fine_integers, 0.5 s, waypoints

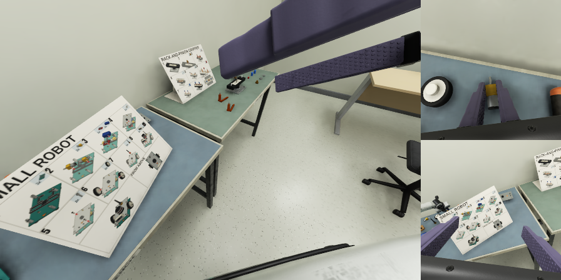R 301 -115 1308, 60 62 -50, 48 -78 -40, 128. L 478 775 877, 26 58 -77, 91 -41 0, 21. Base. Camera 149 -16 1371, 68 -14 -72, -20 -98 0
30103,-11500,130806,-22664,-3628,-10662,12800,47846,77496,87738,-22245,-14439,-7993,2113,0,0,0

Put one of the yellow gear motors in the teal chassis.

30142,-11508,130771,-22664,-3628,-10661,12800,47399,77280,89717,-21914,-14923,-7774,0,0,0,-1
